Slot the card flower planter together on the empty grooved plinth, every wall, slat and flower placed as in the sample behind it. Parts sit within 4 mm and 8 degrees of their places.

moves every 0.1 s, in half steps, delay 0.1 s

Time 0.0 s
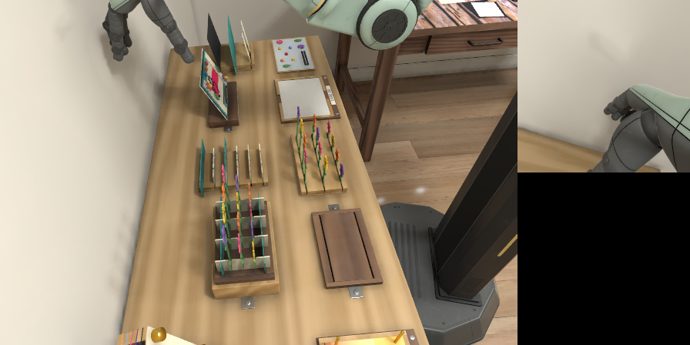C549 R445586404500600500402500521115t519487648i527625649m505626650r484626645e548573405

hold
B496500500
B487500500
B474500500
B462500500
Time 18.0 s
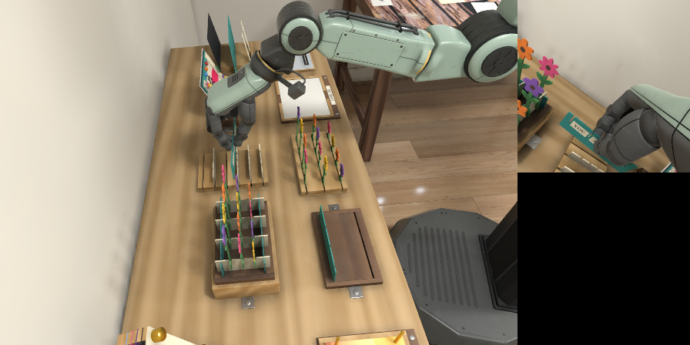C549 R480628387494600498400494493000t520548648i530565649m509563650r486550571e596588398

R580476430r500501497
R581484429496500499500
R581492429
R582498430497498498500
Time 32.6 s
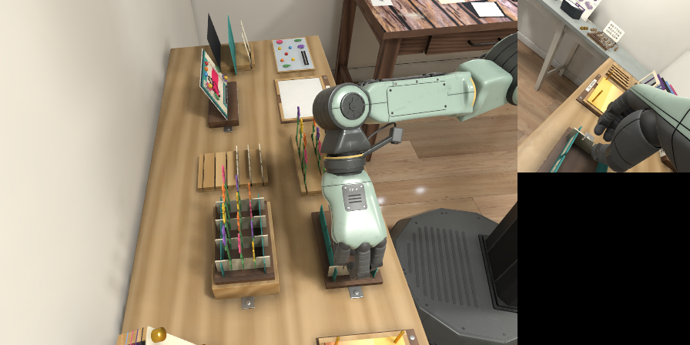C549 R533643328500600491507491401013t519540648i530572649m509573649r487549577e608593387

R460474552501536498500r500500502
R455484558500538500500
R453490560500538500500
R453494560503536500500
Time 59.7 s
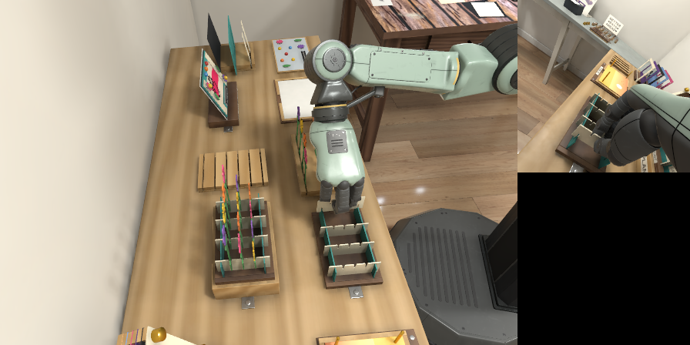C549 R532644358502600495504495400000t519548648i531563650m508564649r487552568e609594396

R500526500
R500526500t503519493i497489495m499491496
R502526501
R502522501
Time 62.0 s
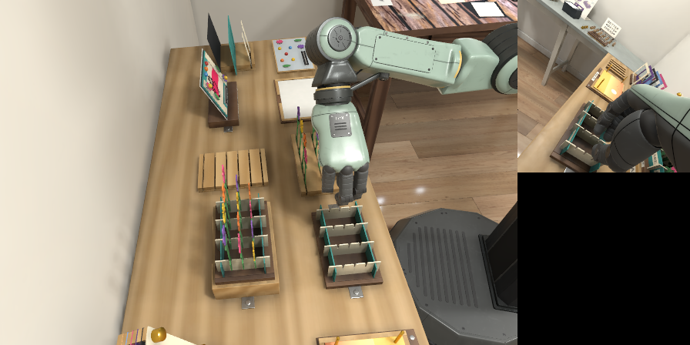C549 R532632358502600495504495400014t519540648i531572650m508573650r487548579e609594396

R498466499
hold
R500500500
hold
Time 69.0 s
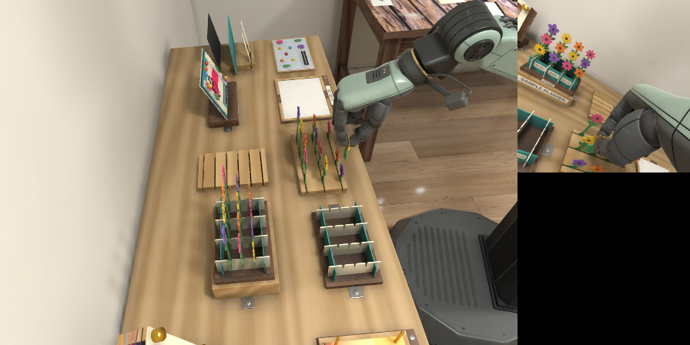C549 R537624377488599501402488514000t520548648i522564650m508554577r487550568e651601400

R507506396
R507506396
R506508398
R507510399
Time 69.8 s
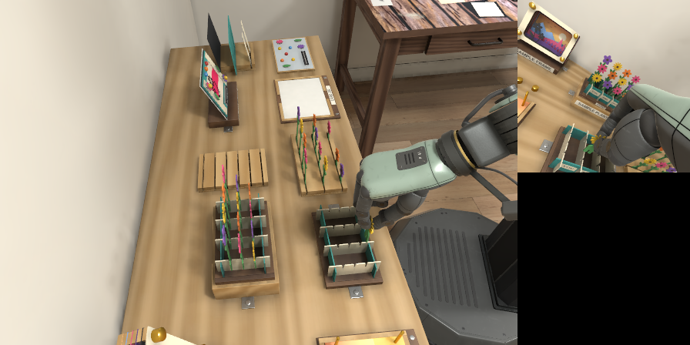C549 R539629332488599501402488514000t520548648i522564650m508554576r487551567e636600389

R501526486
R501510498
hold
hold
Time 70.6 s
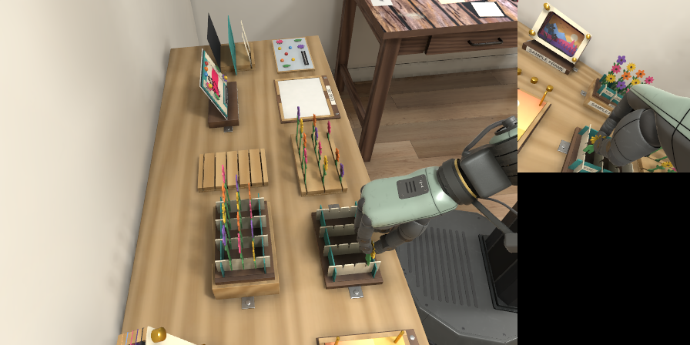C549 R539635327488599500401488512000t520548648i522564650m508554576r487551567e636600388

R500514500
R500516500
R500518500
R500522500
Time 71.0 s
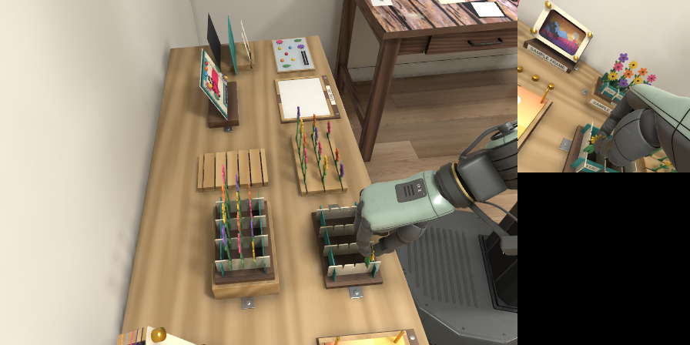C549 R539638327487599500401488512000t520548648i522564650m508554576r487551567e636600388

R500522500
R500520500
R500514500
hold
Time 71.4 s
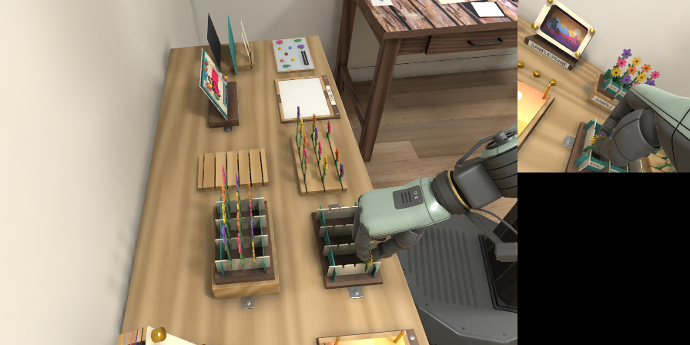C549 R539642327487599500401487512000t520548648i522564650m508554576r487551567e637600389

hold
R500500500t502510497i502490496
R500498500t501503499i501497499
Rt500499500i500501500
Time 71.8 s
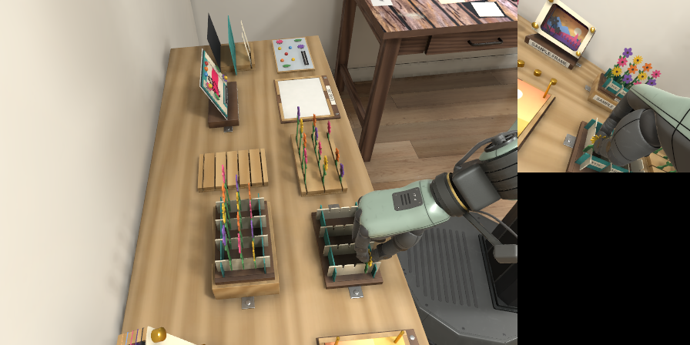C549 R539643327487599500401487512000t520548648i522564650m508554576r487551567e637600389

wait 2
Rt500499500i500501500
R500498500t500497500i499503500
R500480500t500494500i499506500m500499503r500499504
R500458500m500500505r500497507
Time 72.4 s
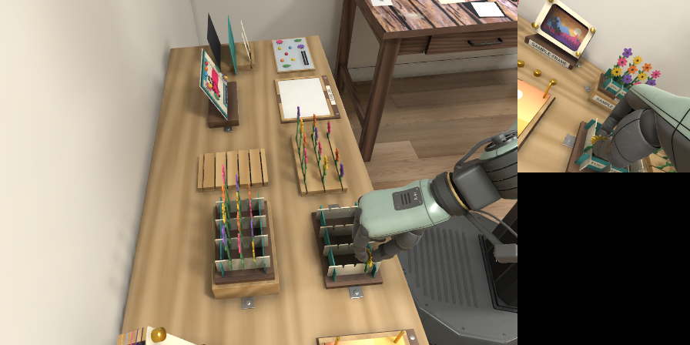C549 R539642327487599500401488512000t519545648i522567650m508554576r487551567e637600389

R498446519m500497507r500497508
R497444546m499499508r500499507
R496458573i500501500m499501505r500500505
R496478593m500502504
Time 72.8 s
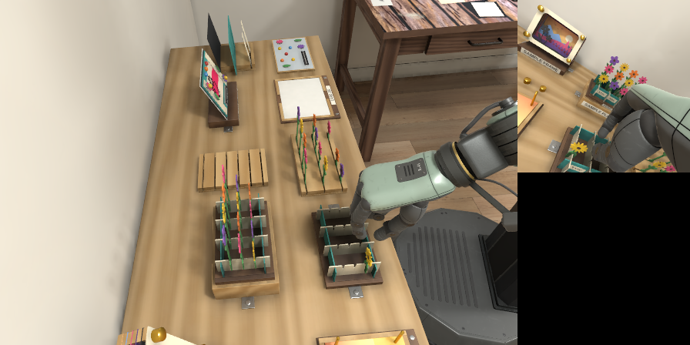C549 R539630334487599500401487511002t519541648i521572650m508551585r487548577e637600390

R495494605501502498500m500500503r500500502
R495502608m500500502
R493506606m500500502
R493512606500502500500
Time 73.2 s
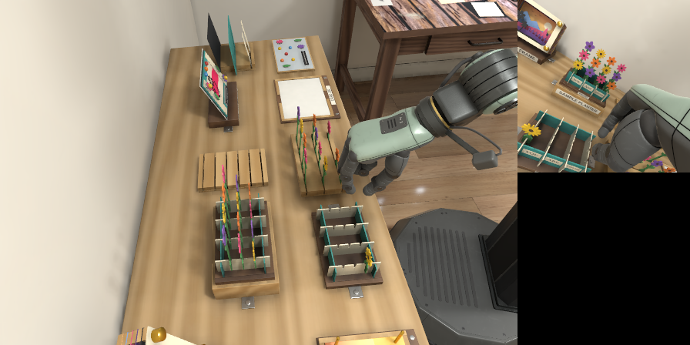C549 R538629357488599500401489512003t520540648i521572650m508553588r487548579e645601398

R496520603
R495530598503504500500
R496538573
R498544544
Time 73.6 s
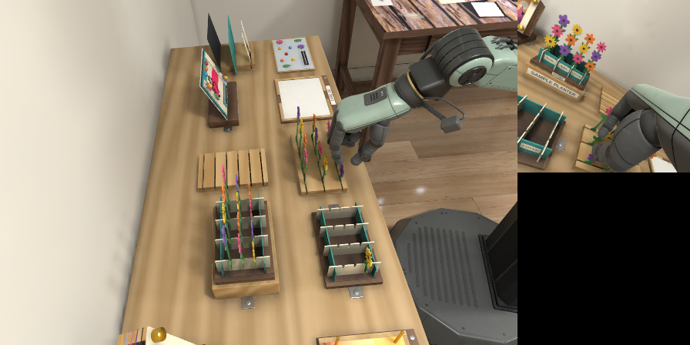C549 R537634379489599500402489514003t520540648i521572650m508553589r487548579e654601401

R498532519
R499512504
hold
hold
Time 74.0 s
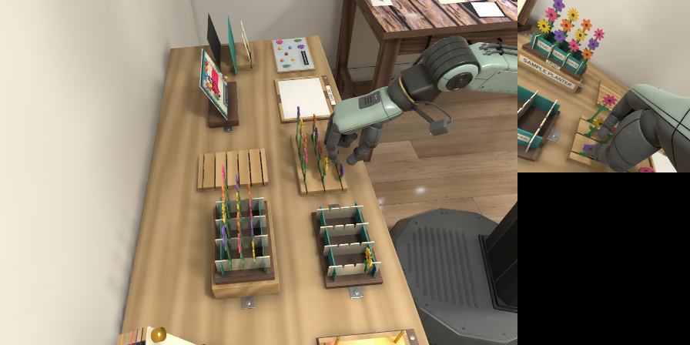C549 R537640383489599500402489514003t520540648i521572650m508553589r487548579e656601401

R500508500
R500518500
R500526500
R500530500i500499500
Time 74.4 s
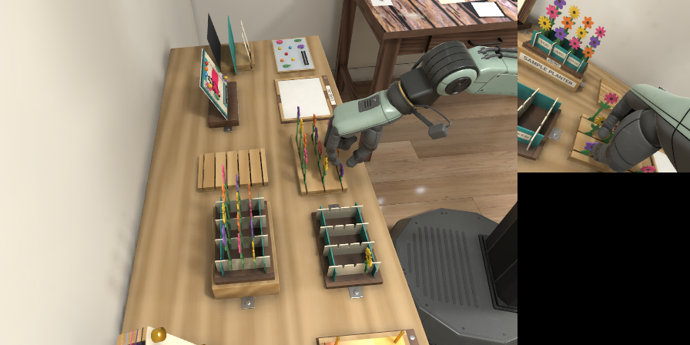C549 R537642383489599501402489514003t520540648i521572650m508553589r487548579e657601401

R500524500t500503500i500496500
R502516501
R500508500t500503500i500496500
Rt500503500i501496500
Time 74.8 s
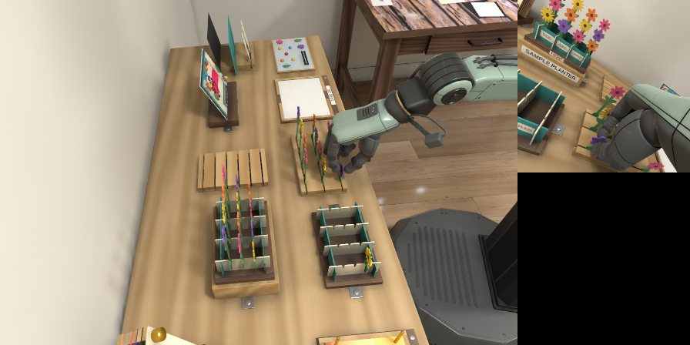C549 R537647383489599501402489514000t520543648i522569650m508553589r487548579e657601401

Rt500503500i501496500
Rt500503500i501495500
Rt500503500i500496500
R500496500t500501500i500498500
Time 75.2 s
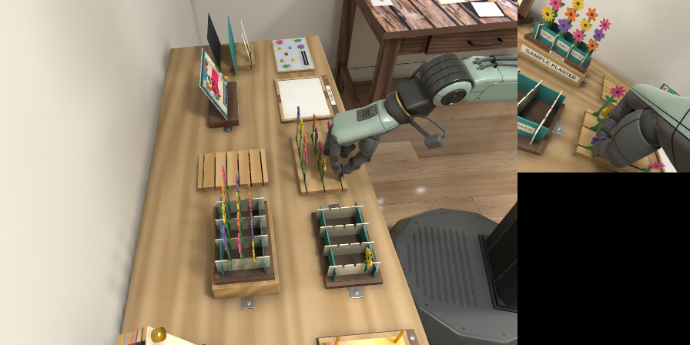C549 R537647383489599501402489514000t520546648i522565651m508553589r487548579e657601401

R500492500t500504499i500495498m500500499r500500499
R500478500t501510497i502489496m500500496r500500497
R501462496t502515495i503486494r500500496
R501446473m500500496
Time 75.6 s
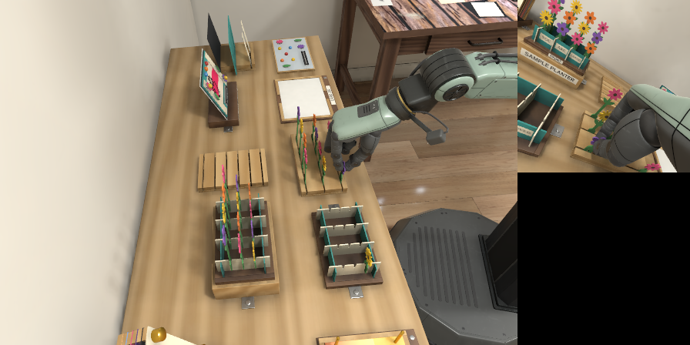C549 R537644382489599501402489514000t520547648i522563650m508553587r487548577e657601401

R502438446t501515495i502486495m500500496r500500497
R503448421t501514495m500500496r500500497
R504464404m500500496r500500497
R505474395i502485494m500500496r500501497
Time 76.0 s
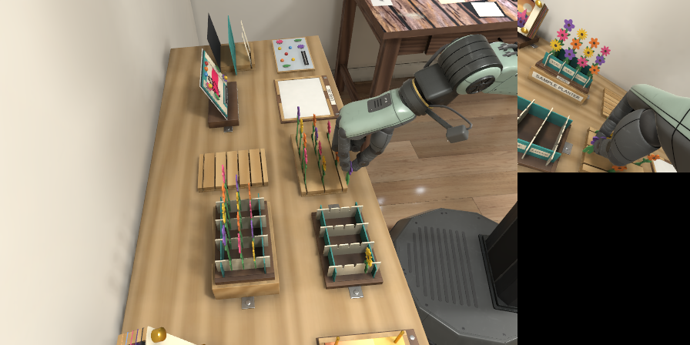C549 R537632369488599501402488514000t519548648i522563650m508553582r487548573e652601401

R505482392
R505496392t502514495m500500497r500501497
R506510401
R505526428m500501498r500501497
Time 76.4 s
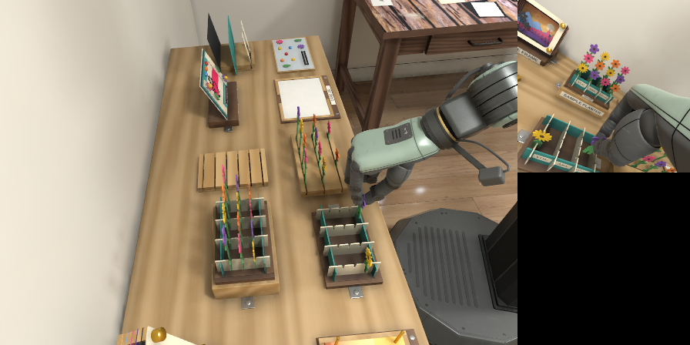C549 R539630346488599501402488514000t519547648i522562650m508553578r487550570e642601396

R502534458
R499522484
R501508498r500501499
R502500501499500502500
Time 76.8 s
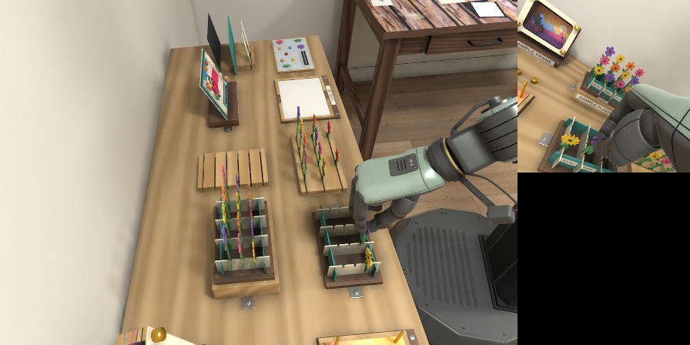C549 R539635337489599501402489514000t519547648i522562650m508554576r487551568e639601392

hold
R500500500
hold
R497502500
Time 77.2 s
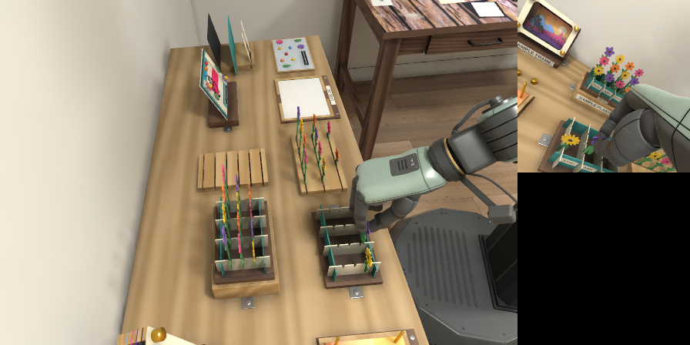C549 R539635337488599501402488514000t519547648i522562650m508554576r487551567e639601392

R497502500
R498506499
R500512500
R500514500
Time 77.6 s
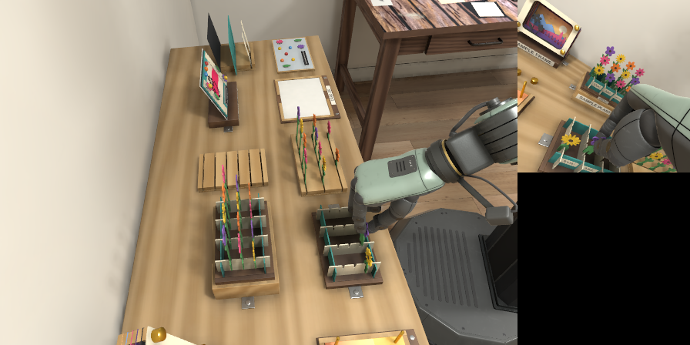C549 R539636337488599501402488514000t519547648i522562650m508554576r487551567e639601392

R500516500
R500518500
R502522501
R502522501
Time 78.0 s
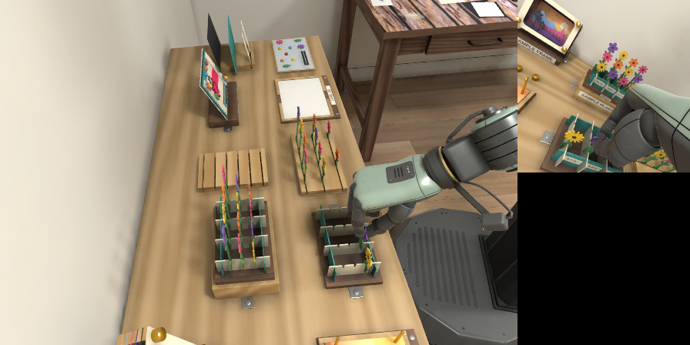C549 R539639337488599501402488514000t519547648i522562650m508554576r487551567e640601393

R500520500
hold
R500506500
hold
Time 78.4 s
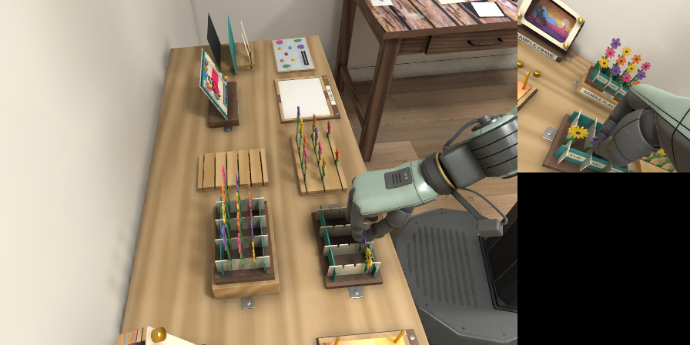C549 R539642337488599501402488514000t519547648i522562650m508554576r487551567e640601393

R500502500
Rt502511496i502489496
R500500500t501504499i501496499
R500498500t500499500i500501500
hold
Rt500499500
Rt500499500i500501500
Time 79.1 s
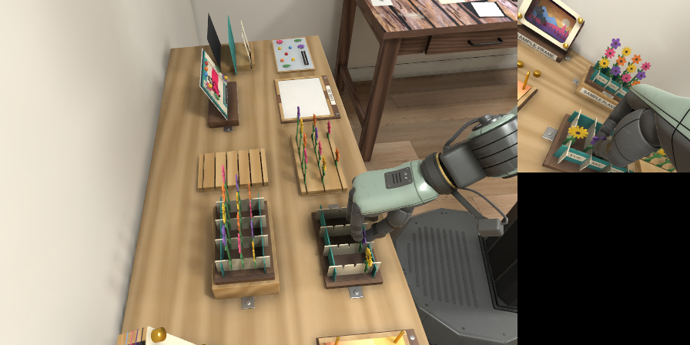C549 R539642337488599501402488514000t519546648i522564650m508554576r487551567e640601393

Rt500497500i499503500
R500498500t501493500i499508499m500499503r500499504
R500480500t500495500m500498505r500499506
R499456502i499505500m500497506r500499507
R498442522m500500508r500499507
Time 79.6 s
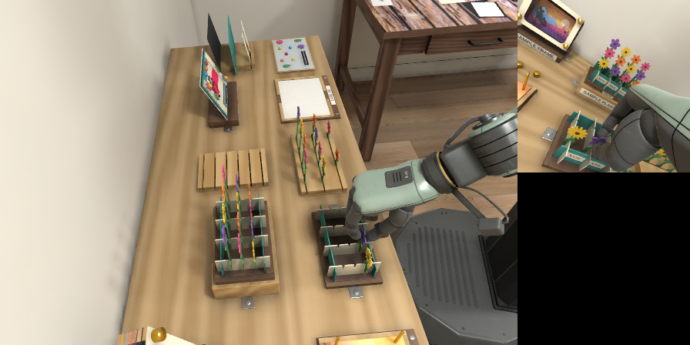C549 R539641337488599501402488514003t519540648i522570649m508553579r487550571e640601393

R498444549t500501500r500499506
R496460578r500499504
R495476598m500500503r500499502
R495490608
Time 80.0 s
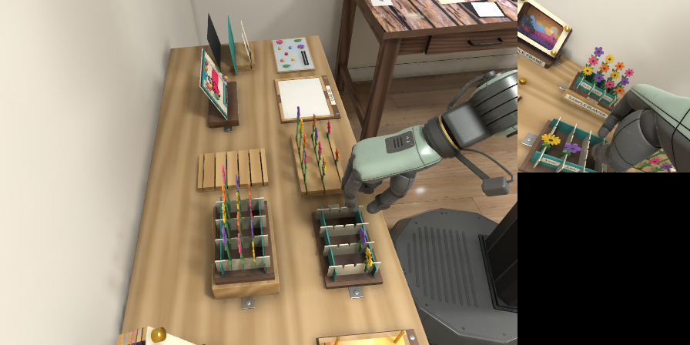C549 R538629347488599500402488514003t519540648i521572650m508553587r487549578e642601395

R492498608m500500502r500500501
R493502606
R495504608
R495506608
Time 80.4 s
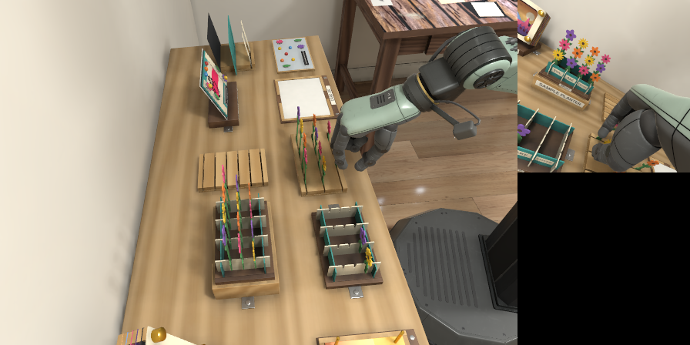C549 R537628371488599500402488514003t519541648i521572650m508552589r487549580e650601400

R493506606
R493510606
R493514606
R495522605
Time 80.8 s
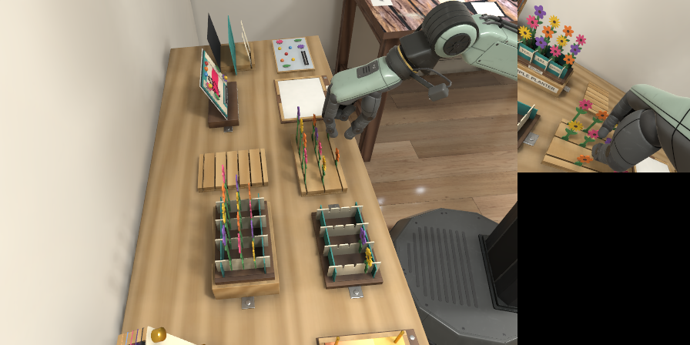C549 R536630395488599500402488514003t519541648i521572650m508552589r487549580e655601399

R494530599
R495536575
R497540543
R499528517
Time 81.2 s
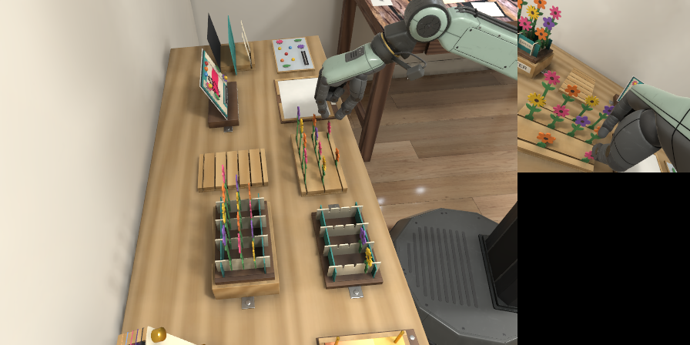C549 R535636415488599500402488514003t519541648i521572650m508552589r487549580e654601397

R500510503
hold
R500500500
hold
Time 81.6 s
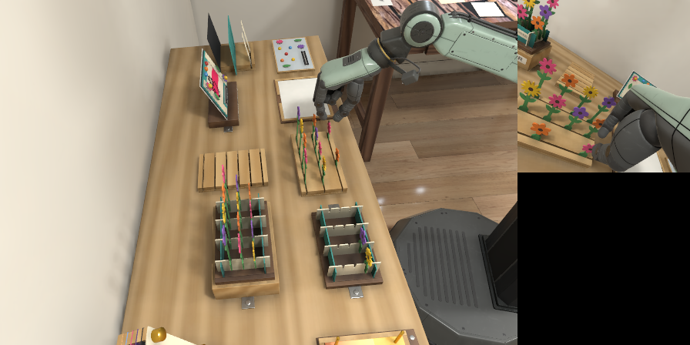C549 R535640418488599501402488514003t519541648i521572650m508552589r487549580e654601397

R500506500
R500516500
R501524498
R500530500
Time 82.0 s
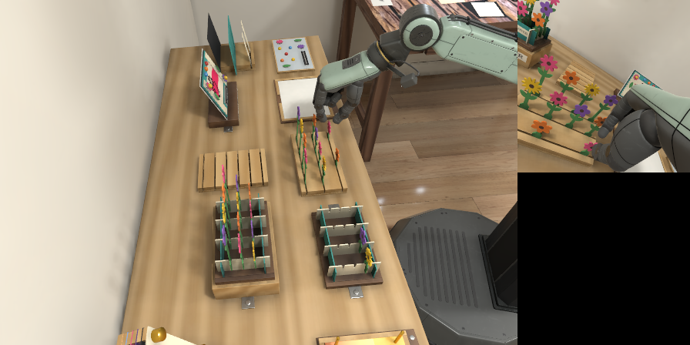C549 R534642418488599501402488514003t519541648i521572650m508552589r487549580e654601396

R500528500t500504500i500496500
R500518500
R500510500t500504500i500495500
Rt500504500i501495500
